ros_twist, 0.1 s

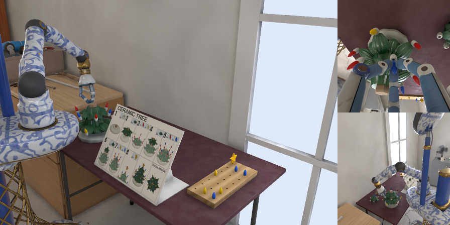R 342 350 912, 3 -34 -94, 97 -21 11, 9, tips 0 -11 146, 11 7 146, -11 7 146. Base. Camera 71 -1361 1514, 38 85 -37, 92 -40 1

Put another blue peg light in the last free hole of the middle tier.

twist: {linear: {x: 0.005, y: -0.013, z: -0.034}, angular: {x: 0.00, y: 0.00, z: 0.00}}
gripper: {position: 0.000}
thumb: {thumb_x: 0.000, thumb_y: 0.000, thumb_z: 0.000}
index: {index_x: 0.000, index_y: 0.000, index_z: 0.000}
middle: {middle_x: 0.000, middle_y: 0.000, middle_z: 0.000}
cmd_vel: {linear: {x: 0.000, y: 0.000}, angular: {z: 0.00}}
